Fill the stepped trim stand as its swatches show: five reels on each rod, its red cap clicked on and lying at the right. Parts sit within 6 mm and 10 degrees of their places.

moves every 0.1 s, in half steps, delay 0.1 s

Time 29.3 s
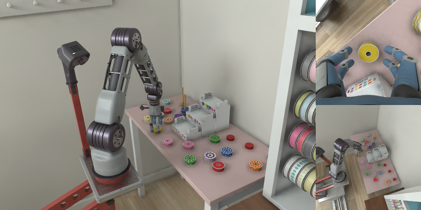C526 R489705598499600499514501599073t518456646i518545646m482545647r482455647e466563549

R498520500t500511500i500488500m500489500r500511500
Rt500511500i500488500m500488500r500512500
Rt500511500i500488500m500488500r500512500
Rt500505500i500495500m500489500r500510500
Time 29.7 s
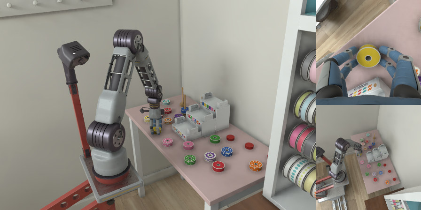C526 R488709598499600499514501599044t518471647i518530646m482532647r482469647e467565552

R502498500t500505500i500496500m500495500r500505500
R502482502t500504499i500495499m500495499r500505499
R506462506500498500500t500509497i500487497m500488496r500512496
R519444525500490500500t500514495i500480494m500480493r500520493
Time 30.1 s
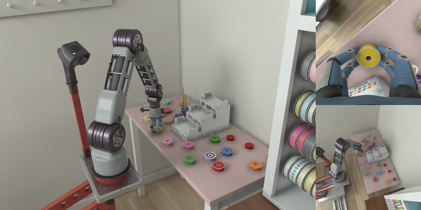C526 R489706598499600499514501599041t518472647i518529646m482530647r482471647e467565552

R539440546500482500500i500479494m500479494r500520494
R553442561500476500500i500480494m500480494
R562448569500472500500
R564452575500466500500
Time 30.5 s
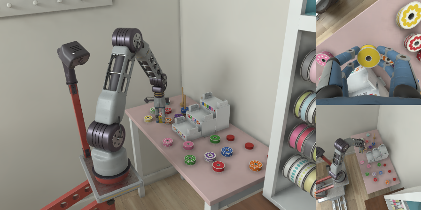C526 R497694608499600499500501600038t519474646i518527646m482528646r482473646e467563549

R564452575500464500500
R566454575500464500500
R566456577500464500500
R566458577500464500500
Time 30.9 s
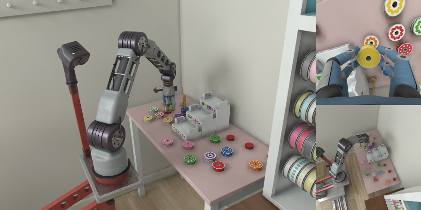C526 R511684624499600499475500597038t519474646i518527646m482528646r482473646e472568554

R566458575500464500500
R568458574502466498500
R568460574502470498500
R562464569502474500500
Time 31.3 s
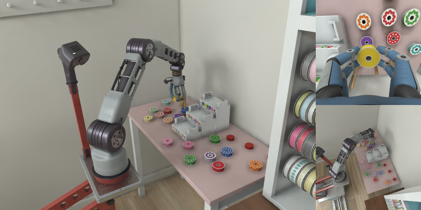C526 R525675639499600499451500587038t519474646i518527646m482528646r482473646e479578562

R555472561500478500500
R540488544
R523504527502494498500
R511506509502498500500
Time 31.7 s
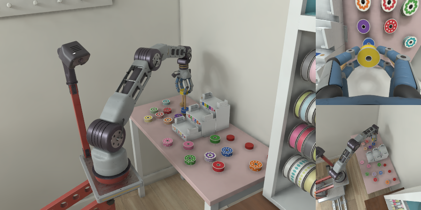C526 R535671651499600499440500580038t519474646i518527646m482528646r482473646e487593572

hold
hold
hold
hold
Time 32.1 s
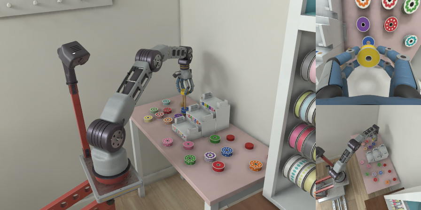C526 R536672651499600499440500580038t519474646i518527646m482528646r482473646e487594572

R498504500
R498510500
R498512500
R500512500
R500512500
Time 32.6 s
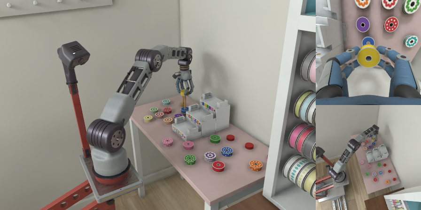C526 R535673651499600499440500580038t519474646i518527646m482528646r482473646e487594572

R500512498
hold
R500502500
hold
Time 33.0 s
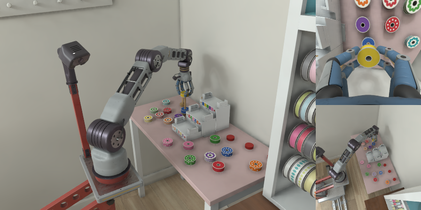C526 R535676651499600499440500580038t519474646i518527646m482528646r482473646e487594572

hold
R500506500
R500516500
R500532500
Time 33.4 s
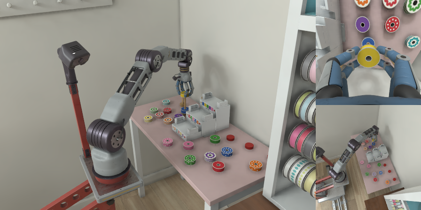C526 R535676651499600499440500580038t519474646i518527646m482528646r482473646e487594572

R500546500
R500560500
R500568500
R500566500
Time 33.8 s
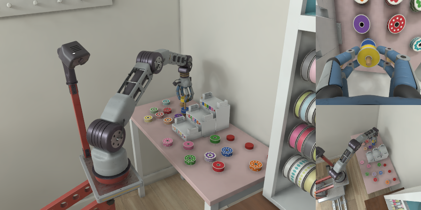C526 R535687651499600499440500580038t519474646i518527646m482528646r482473646e488597574

R500560498
R500546500
R500528500
R498512500
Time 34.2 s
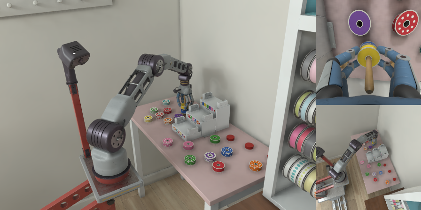C526 R535698651499600499440500580038t519474646i518527646m482528646r482473646e490601576

R500504500
hold
hold
R500502500t500509498i500485496m500485496r500514497
Rt500503499i500495499m500495499r500505499
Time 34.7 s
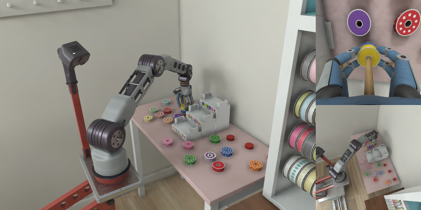C526 R535699651499600499440500580038t519474646i518527646m482528646r482473646e490602576

R500502500t500499500i500501500m500501500r500499500
hold
Ri500501500m500501500
R500498500t500499500r500500499
R500480500t500497500i500502500m500502500r500498500
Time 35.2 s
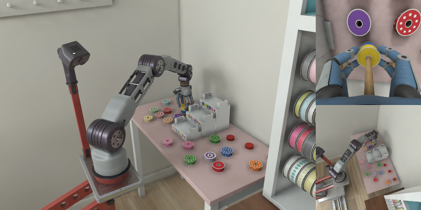C526 R535699651499600499440500580042t519472646i518530646m482531646r482470646e490602576

R500458500t500492500i500507500m500507500r500493500
R502426496500496498500t500489500i500512500m500511500r500488500
R503406490500492498500t500488500i500512500m500512500r500488500
R507394476500488500500t500489500i500511500m500511500r500489500
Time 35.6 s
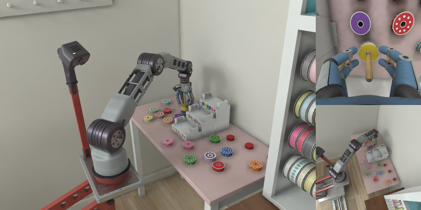C526 R535691651499600499439500579055t519465646i518535646m482536646r482465646e489598574

R514402461500484502500m500506500
R521418441500482500500
R526438422498482500500
R531454408498480500500
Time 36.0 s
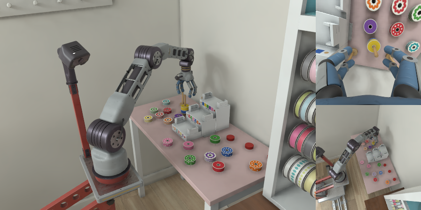C526 R538671643499600500431500572075t519454646i518546646m482546647r482455646e487587566

R535464402500478500500
R537472400500478500500
R537480400498478500500
R539488398498476500500
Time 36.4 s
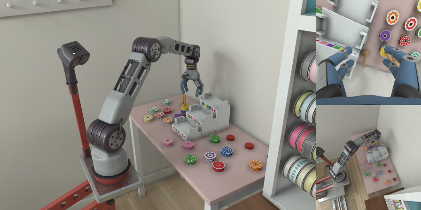C526 R546662620499600500420499560076t519454646i518546646m482546646r482454646e487572549

R541494398500476500500
R543500398500476500500
R543504398498476500500
R543510400498476500500
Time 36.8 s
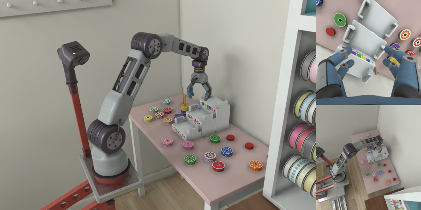C526 R555661599499600500410499544076t519454646i518546646m482546646r482454646e489566538

R543520402500476500500
R543534406500476500500
R541546412500478500500
R536564428498480500500
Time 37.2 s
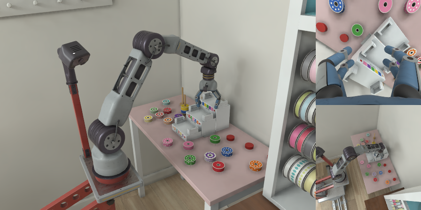C526 R564666579499600500404499528076t519454646i518546646m482546646r482454646e493565530

R529580444498480498500
R520596465500480498500
R513602477500482500500
R507604488500484500500
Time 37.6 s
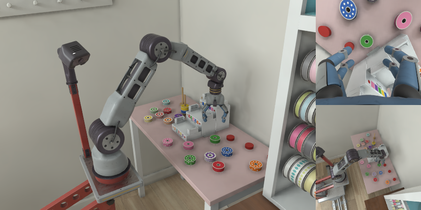C526 R569684568499600500401499514076t519454646i518546646m482546646r482454646e501571529

R504594494500486500500
R500568498
R500544498500496498500
R500520500
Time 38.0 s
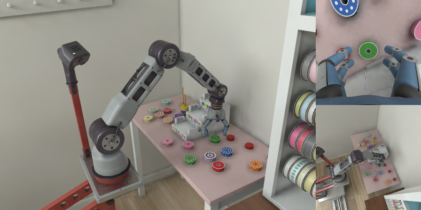C526 R570701567499600500400499506076t519454646i518546646m482546646r482454646e507577532

R500508500500500500500
hold
hold
R500516500t500502500i500498500m500498500r500502500
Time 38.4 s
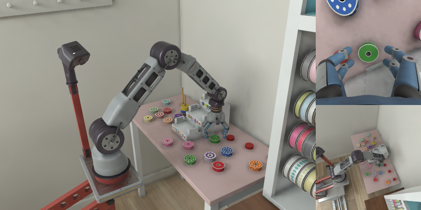C526 R570703567499600500400499506076t519454646i518546646m482546646r482454646e508578532

R500530500t500506500i500494500m500495500r500506500
R500532500t500509500i500491500m500491500r500509500
R500520502t500511500i500489500m500489500r500511500
Rt500511500i500488500m500488500r500512500
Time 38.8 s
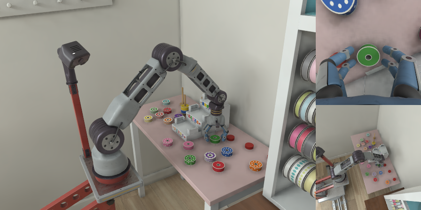C526 R570708567499600500400499506060t519462646i518538646m482538647r482462646e510580534

R500502500t500511500i500488500m500488500r500512500
Rt500501500i500499500m500498500r500501500
R500496500t500504499i500493499m500493499r500507499
R500480500t500509498i500487497m500486497r500513497
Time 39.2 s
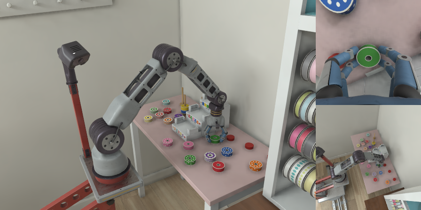C526 R570709567499600500400499506046t519469646i518531647m482531647r482469646e510580534

R500456500t500514496i500479494m500479494r500521494
R500426502500502500500i500482495r500519495
R498402506500504500500t499512497m500482495r500517495
R495390514500506500500m500483495
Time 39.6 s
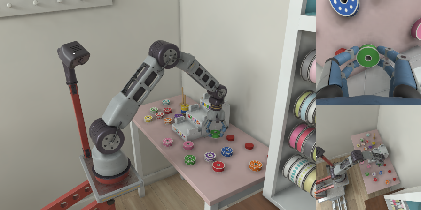C526 R570697567499600500400499507039t519472646i518527646m482528646r482473646e506576532

R491392523500506500500
R484400539500506500500
R477412555500508500500
R468430574498508502500
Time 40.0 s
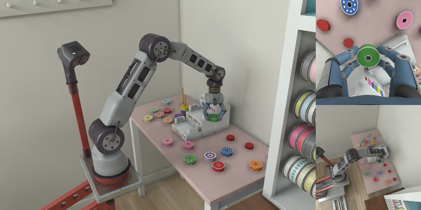C526 R567673575500600500401500512039t519472646i518527646m482528646r482472646e495567530

R463448588500508502500
R459466598500508500500
R457476600500508500500
R457486602500508500500
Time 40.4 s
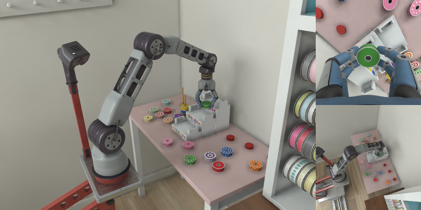C526 R559665592499600499401500517039t519472646i518527646m482528646r482472646e491567536

R457490602500508500500
R458496604500508500500
R458498604502508500500
R458502604502508502500
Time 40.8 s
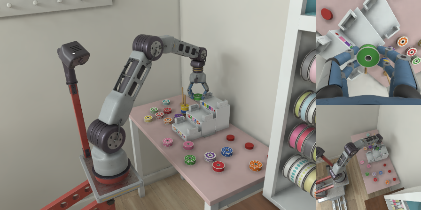C526 R550663614500600499403500523039t519472646i518527646m482528646r482472646e489571546

R460506604502508502500
R460510604500506500500
R459512602500506500500
R463520598500506500500
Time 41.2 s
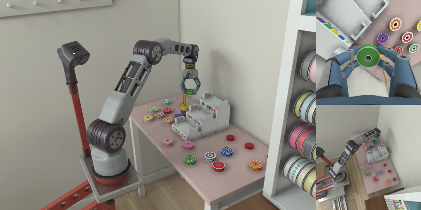C526 R542665635499600499404500528039t519472646i518527646m482528646r482472646e488580559

R469528586502506500500
R479530557
R490526529
R497516510
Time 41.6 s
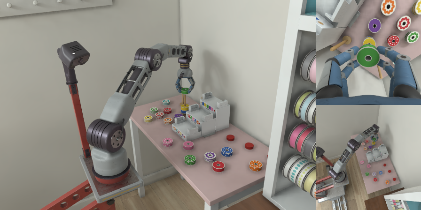C526 R536670650499600499405500531039t519472646i518527646m482528646r482472646e487592571

hold
hold
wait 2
R500506500
R500512500
